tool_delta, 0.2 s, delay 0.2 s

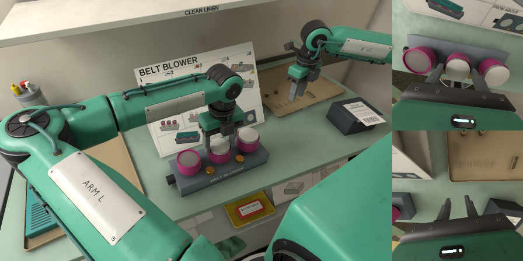R 336 490 662, 0 100 -1, 83 0 56, 34. L 49 500 447, 0 100 0, 92 1 40, 70. Base. Camera 610, -3 70 71, 100 4 0

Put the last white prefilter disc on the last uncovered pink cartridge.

R500500500 L506481474500500500503 B500500500
